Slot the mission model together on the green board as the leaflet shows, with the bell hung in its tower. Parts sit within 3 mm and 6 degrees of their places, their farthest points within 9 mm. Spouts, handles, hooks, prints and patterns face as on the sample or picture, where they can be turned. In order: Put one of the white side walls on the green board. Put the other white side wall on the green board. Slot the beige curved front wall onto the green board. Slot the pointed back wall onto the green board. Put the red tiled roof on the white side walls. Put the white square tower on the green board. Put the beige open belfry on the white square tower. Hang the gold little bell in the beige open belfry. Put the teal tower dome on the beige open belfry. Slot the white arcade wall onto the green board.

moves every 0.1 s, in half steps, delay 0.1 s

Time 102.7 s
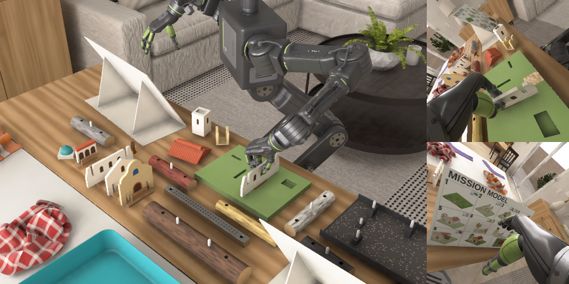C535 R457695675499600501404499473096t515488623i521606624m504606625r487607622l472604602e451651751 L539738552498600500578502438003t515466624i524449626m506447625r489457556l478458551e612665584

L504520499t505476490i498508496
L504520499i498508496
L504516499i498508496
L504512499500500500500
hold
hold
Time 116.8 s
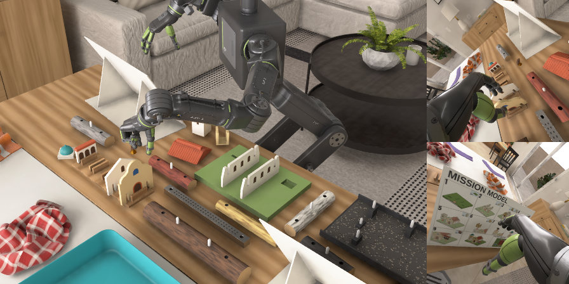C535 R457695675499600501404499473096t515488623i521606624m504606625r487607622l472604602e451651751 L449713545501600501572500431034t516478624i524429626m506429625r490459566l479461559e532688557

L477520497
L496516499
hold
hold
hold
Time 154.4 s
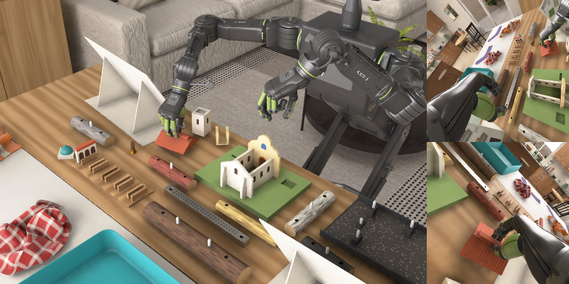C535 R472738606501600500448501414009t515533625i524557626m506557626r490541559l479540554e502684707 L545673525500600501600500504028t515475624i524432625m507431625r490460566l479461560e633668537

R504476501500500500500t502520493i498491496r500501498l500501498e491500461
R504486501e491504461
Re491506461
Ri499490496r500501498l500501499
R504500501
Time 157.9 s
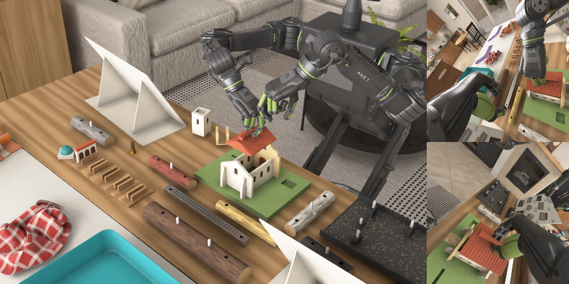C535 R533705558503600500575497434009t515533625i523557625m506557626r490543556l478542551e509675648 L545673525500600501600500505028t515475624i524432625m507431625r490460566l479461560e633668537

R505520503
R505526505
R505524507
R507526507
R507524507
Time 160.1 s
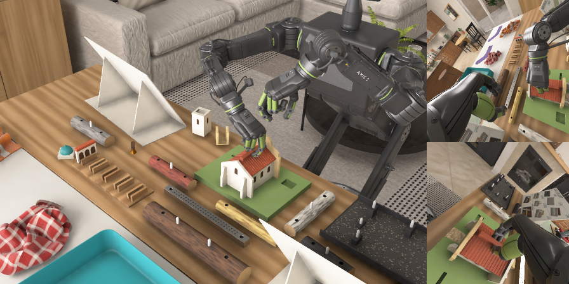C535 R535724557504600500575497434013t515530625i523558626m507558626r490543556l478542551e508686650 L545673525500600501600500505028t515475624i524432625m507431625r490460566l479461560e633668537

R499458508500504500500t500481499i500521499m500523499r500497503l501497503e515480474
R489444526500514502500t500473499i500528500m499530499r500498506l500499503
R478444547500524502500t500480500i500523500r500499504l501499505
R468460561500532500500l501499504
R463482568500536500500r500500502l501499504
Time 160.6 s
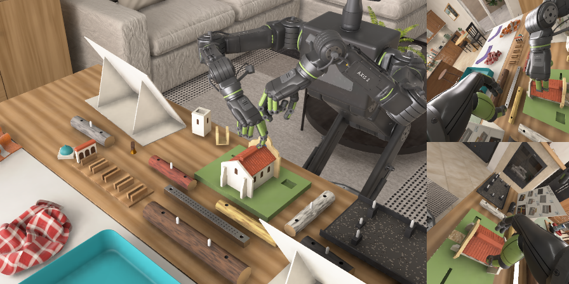C535 R531712564503600500566498425073t515503625i523590626m506591625r490540562l478540556e504679660 L545673524500600501600500505028t515475624i524432625m507431625r490460566l479461560e633668537

R463500572500538500500r500500502
R463506570500538500500r500500502l500500502e486504560
R465510569502538500500r500500502e491500554
R465510569502538500500r500500502
R465514569502538500500
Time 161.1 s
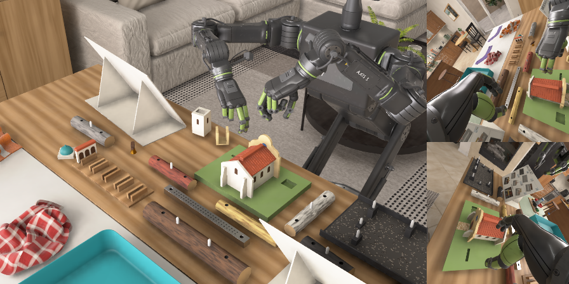C535 R520713582503600500535499406076t515501625i523592625m506592625r490540565l478539560e500678685 L545673525500600501600500505028t515475624i524432625m507431625r490460566l479461560e633668537

R465512569500536502500r500500501
R465512569500536502500
R465512569502538500500
R465514569502538500500
R465514569502536500500
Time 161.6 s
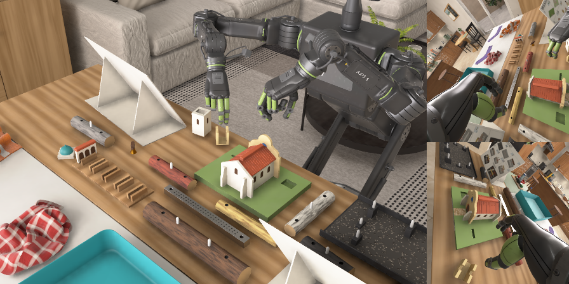C535 R510716600502600499500499400076t515501625i523592625m506592625r490540566l479539560e502679706 L545673525500600501600500504028t515475624i524432625m507431625r490460566l479461560e633668537

R467512569502536500500
R467512567500538502500
R465514567500538502500
R467516567502536500500
R470518559502532500500
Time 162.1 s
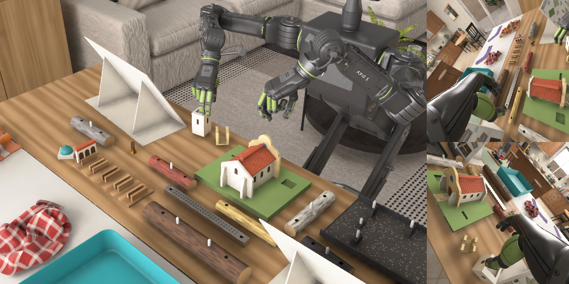C535 R499720619501600499465500406076t515501625i523592625m506592625r490540566l479539560e509682724 L545673525500600501600500504028t515475624i524432625m507431625r490460566l479461560e633668537

R477524550500526500500
R485528534500518500500
R493526519500510502500
R499518508
R503506504
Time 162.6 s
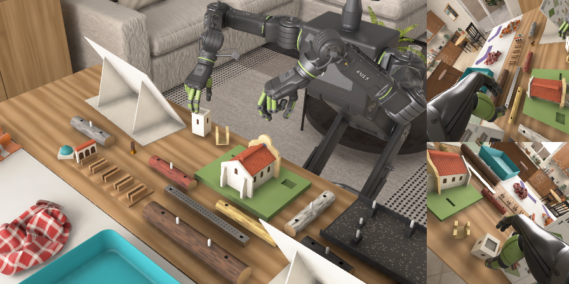C535 R494726628501600499448500414076t515501625i523592625m506592625r490540566l479539560e513683731 L545673525500600501600500504028t515475624i524432625m507431625r490460566l479461560e633668537

hold
R504498501500500500500
R504502501t500504500i501495500m500495501
R502514502
R502528502t500504500i500495500m500495500
R502538502t500504500i500495500m500495500
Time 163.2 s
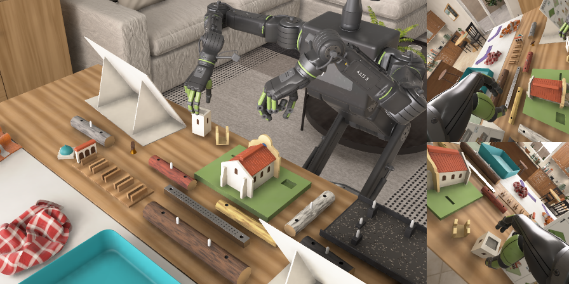C535 R494728628501600499448500414069t515504625i524588625m506588626r490540566l479539560e513683731 L545673525500600501600500504028t515475624i524432625m507431625r490460566l479461560e633668537

R502540502t500504500i500495500m500495500
R503536504502500500500t500504500i500495500m500495500
R502526502t500504500i500495500m500495500
R504514501t500504500i500495500m500495500
R504506501t500504500i500495500m500495500
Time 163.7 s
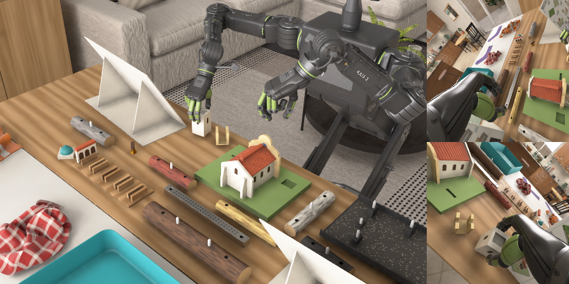C535 R493737628501600500448501414055t515510625i524580625m506580625r490540566l479539560e513684730 L545673525500600501600500504028t515475624i524432625m507431625r490460566l479461560e633668537

Rt500504500i500495500m500495500
Rt500504500i500495500m500495500
Rt500501500i500499500m500499500
Rt501510499i499497500m500496499r500500499l500500499
Rt501520497i499492499m500492498r500500497l501500497
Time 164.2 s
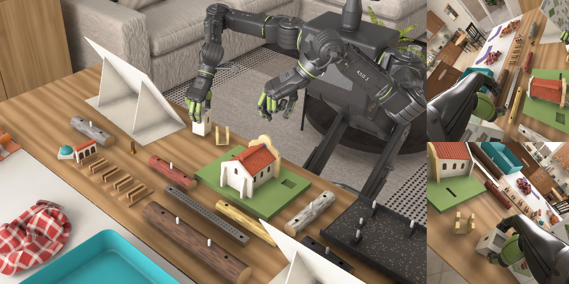C535 R493737628501600500448501414048t515513625i524575625m506575626r490540566l479539560e513684730 L545673525500600501600500504028t515475624i524432625m507431625r490460566l479461560e633668537

R502498502t502525495i499488497m500489496
R502486502m500488496r500500497l501501497e477498467
R502474502t502525495i499486497m500486496r500500497e477496467
R502464502r500500497l500500498e477496467
R502462502r500500497l500500498e475498465
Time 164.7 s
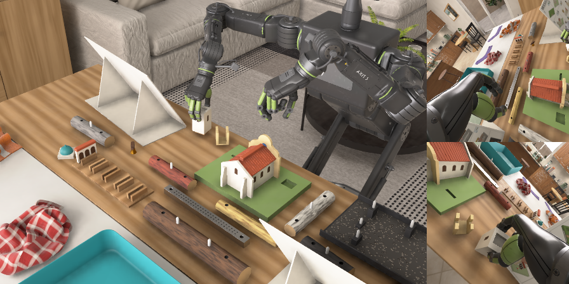C535 R493734628501600500448501414045t515515624i524575625m506575625r490540561l479540556e513683731 L545673525500600501600500504028t515475624i524432625m507431625r490460566l479461560e633668537

R502466500e477498465
R504474501r500501497l500501498e477498465
R504486501
hold
Rr500501499l500501498
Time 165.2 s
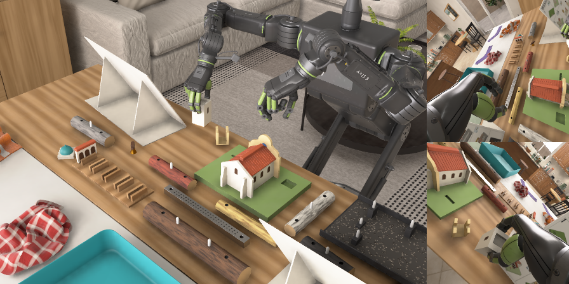C535 R493727628501600500448501414045t515515624i524574625m507574625r490541557l479541552e513682731 L545673525500600501600500504028t515475624i524432625m507431625r490460566l479461560e633668537

hold
R504496499
R509480493500502500500r499501499
R518460483
R537444463500502500500
R555438444500504500500
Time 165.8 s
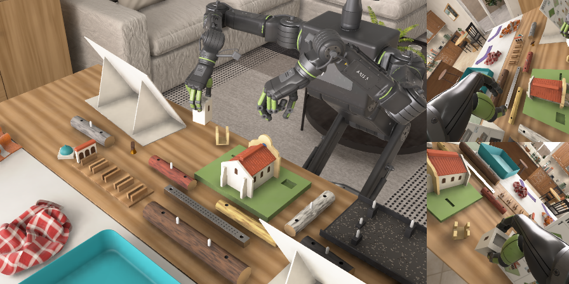C535 R496722626501600500447501415045t515515624i524574625m507574625r490542556l478542551e510681726 L545673525500600501600500504028t515475624i524432625m507431625r490460566l479461560e633668537

R565438430500506500500e449468380
R567440428500506500500
R567440428502506500500
R569442428502506498500
R570442426500506498500
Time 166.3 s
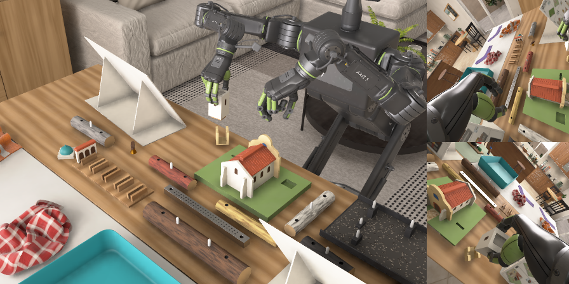C535 R512706607501600501443502418045t515515624i524574625m507574625r490542556l478542551e502671699 L545673525500600501600500504028t515475624i524432625m507431625r490460566l479461560e633668537

R570442426500504498500
R571442428500504500500
R571442428500506500500e523454376
R572446425500506498500e534456380
R572452423500506498500e542466383
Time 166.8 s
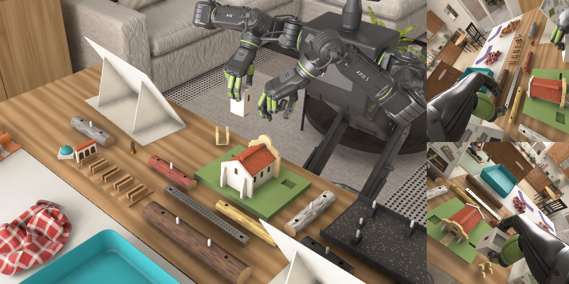C535 R530690587502600502438503421045t515515624i524574625m507574625r490542556l478542551e506656669 L545673525500600501600500504028t515475624i524432625m507431625r490460566l479461560e633668537

R574464423500506500500e551476384
R578474421500506500500e557482387
R578496421500506500500e560496391
R574520423500504498500e558514397
R566550434500504498500e548532413
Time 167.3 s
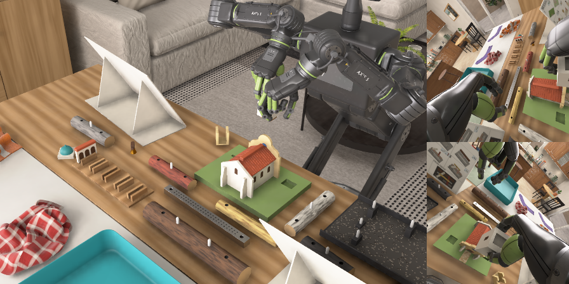C535 R550684565503600503434504425045t515515624i524574625m507574625r490542556l478542551e521649643 L545673525500600501600500504028t515475624i524432625m507431625r490460566l479461560e633668537

R555574446500504500500
R541592462
R531604474500502498500
R522608485
R515604492e504566471
